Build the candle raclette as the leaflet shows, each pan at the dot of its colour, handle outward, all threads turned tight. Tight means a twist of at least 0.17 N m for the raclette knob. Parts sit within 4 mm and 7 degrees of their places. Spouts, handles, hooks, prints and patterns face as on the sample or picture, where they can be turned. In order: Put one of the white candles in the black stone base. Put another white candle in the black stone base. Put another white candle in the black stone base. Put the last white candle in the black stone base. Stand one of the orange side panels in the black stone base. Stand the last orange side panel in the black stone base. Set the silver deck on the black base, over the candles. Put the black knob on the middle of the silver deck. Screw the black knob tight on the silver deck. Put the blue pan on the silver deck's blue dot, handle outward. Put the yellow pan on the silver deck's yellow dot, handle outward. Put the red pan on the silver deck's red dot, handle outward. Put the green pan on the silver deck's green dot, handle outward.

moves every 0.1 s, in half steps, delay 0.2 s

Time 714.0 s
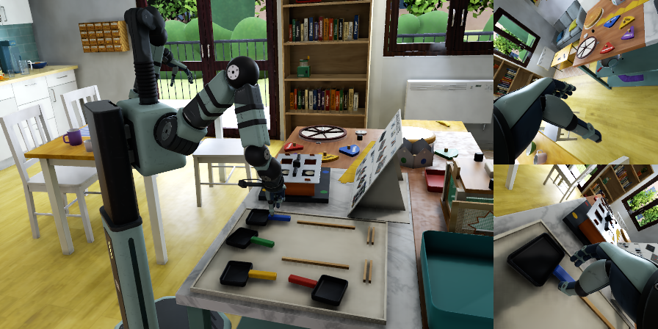C521 R513654547499600500527500596042t512512604i520566605m505566605r491534555e495543533 L420580728500600500414500448081t513510603i518411604m503411605r489410602e411523658

hold
R497510503t500504500i499496500m500496500
R496520507t500505500i499495500m500495500
R497524505t500505500i500495500m500495500
R498522502t500504500i500495500m500495500
R496518499t500504500i500495500m500495500
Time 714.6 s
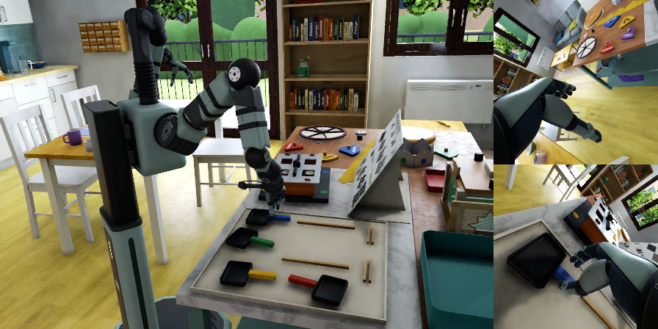C521 R513656548499600500527500596037t512514604i520563605m505563605r491534555e496545533 L420580728500600501414500448081t513510603i518411604m503411605r489410602e411523658

R496512499t500504500i500495500m500495500
R498506500t500504500i500495500m500495500
Rt500504500i500495500m500495500
Rt500505500i500495500m500495500
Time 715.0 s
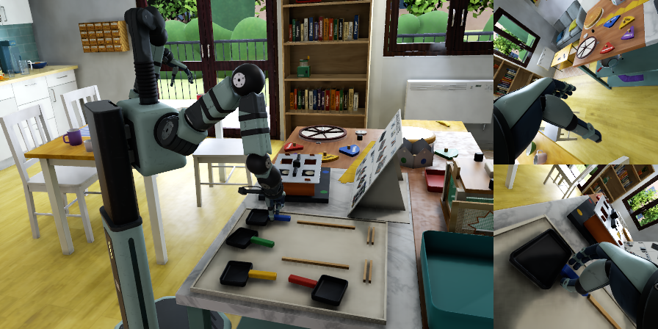C521 R513660548499600500527500596027t512518605i520558605m505558605r491534555e498548531 L420580728500600501414500448081t513510603i518411604m503411605r489410602e411523658

Rt500505500i500495500m500495500
Rt500505500i500495500m500495500
Rt500502500i500499500m500499500
R498498502500502500500t501509497i499496498m500496497r500500499
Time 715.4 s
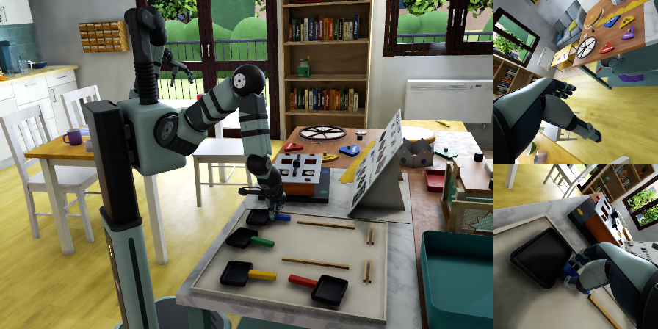C521 R513661548499600500527500596017t513523605i520552606m505552606r491534555e498549531 L420580728500600501414500448081t513510603i518411604m503411605r489410602e411523658

Rt502517494i499493497m500493496r500500497
Rt502521492i498490496m500491495
Rt502520493
R498496500m499490496r500500498
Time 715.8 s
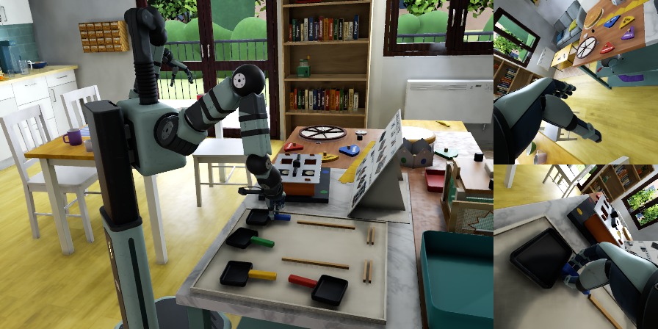C521 R513660548499600500528500596014t513524604i520550605m505551605r491534554e498549531 L420580728500600501414500448081t513510603i518411604m503411605r489410602e411523658

R498484500r500500498
R500466502r500500498
R507446514r500500498
R514432528500498500500
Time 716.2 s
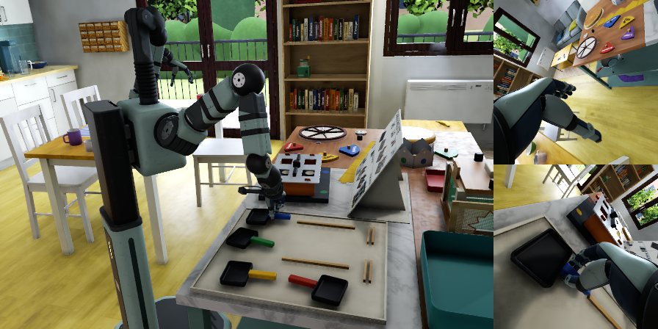C521 R513659548499600500528500596013t513525604i519550605m505550605r491534551e498547532 L420580728500600501414500448081t513510603i518411604m503411605r489410602e411523658

R528428547m500491496r500501498
R539432564500498500500
R545438572500498502500
R547442572t501520493r500501499
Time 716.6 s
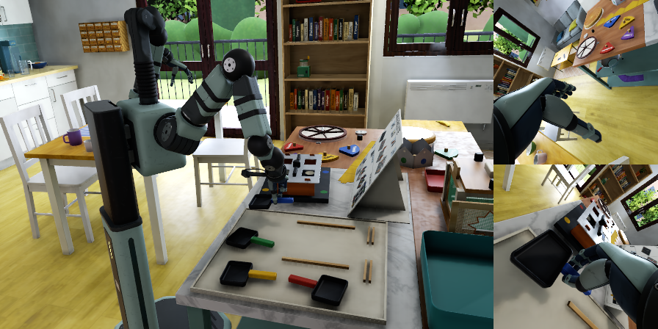C521 R517646554499600500527500596013t513525604i519550605m505550605r491534549e491538540 L420580728500600501414500448081t513510603i518411604m503411605r489410602e411523658

R549446573502498500500
R548454576502498500500
R552466579500498500500
R555476584500498500500
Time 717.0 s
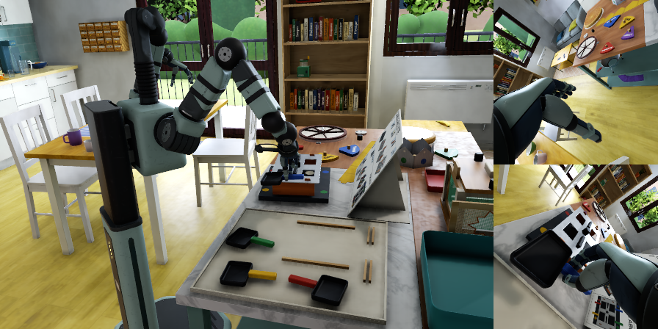C521 R527634570498600500525501597013t513525604i519550605m506550605r491536548e486532550 L420580728500600500414500448081t513510603i518411604m503411605r489410602e411523658

R556484586502498500500
R555488584502498500500
R555492584502498500500
R555494584502498500500
